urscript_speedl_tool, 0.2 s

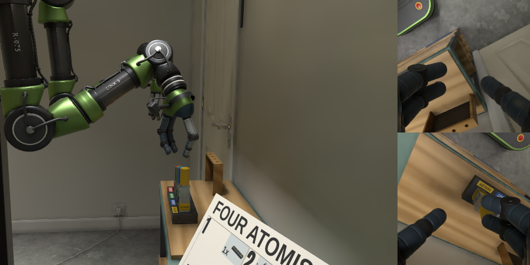R -46 199 921, 2 100 6, -72 -3 70, 36, tips 0 -27 145, 12 26 146, -12 26 146. L -146 173 1421, 0 100 0, 44 0 90, 35, tips 0 26 145, 12 -26 146, -12 -26 147. Base. Camera 1251, 0 16 99, 100 -3 0

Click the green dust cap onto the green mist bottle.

speedl(in_tool([0.153, -0.159, -0.041, 0.02, 0.07, 0.02]), a=5) # right
rq_move(182) # right
set_thumb([0.000, 0.000, 0.000]) # right
set_index([0.000, 0.000, 0.000]) # right
set_middle([0.000, 0.000, 0.000]) # right
speedl(in_tool([0.000, 0.000, 0.000, 0.00, 0.00, 0.00]), a=5) # left
rq_move(185) # left
set_thumb([0.000, 0.000, 0.000]) # left
set_index([0.000, 0.000, 0.000]) # left
set_middle([0.000, 0.000, 0.000]) # left
set_base([0.000, 0.000, 0.00])
